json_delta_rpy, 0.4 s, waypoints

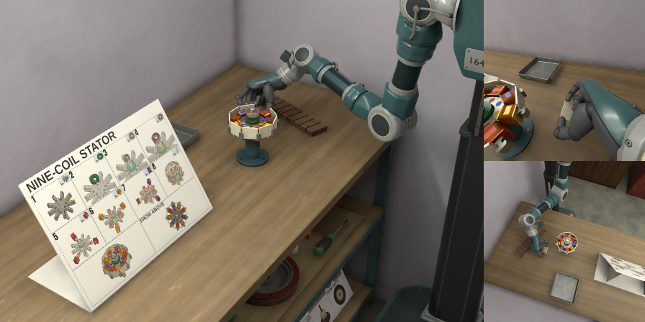R 92 -620 862, 63 4 -77, 6 -100 -1, 22, tips 17 21 107, 17 71 108, 6 45 64, -10 42 58, -22 41 52. Base. Camera 1540 333 1858, -69 -47 -55, -56 83 -1

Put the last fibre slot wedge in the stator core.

{"arm": {"position": {"x": 19.2, "y": 30.8, "z": 45.1}, "rotation": {"roll": 2.5, "pitch": -27.8, "yaw": 0.7}, "grip": 0.07, "thumb": {"thumb_x": -0.9, "thumb_y": 2.3, "thumb_z": -1.1}, "index": {"index_x": -0.1, "index_y": -4.5, "index_z": -1.5}, "middle": {"middle_x": 0.0, "middle_y": 0.1, "middle_z": 0.0}, "ring": {"ring_x": -0.2, "ring_y": 0.2, "ring_z": -0.1}, "little": {"little_x": 0.6, "little_y": -0.8, "little_z": 0.5}}, "base": {"forward": 0.2, "left": -0.1, "turn_left": 0.0}}
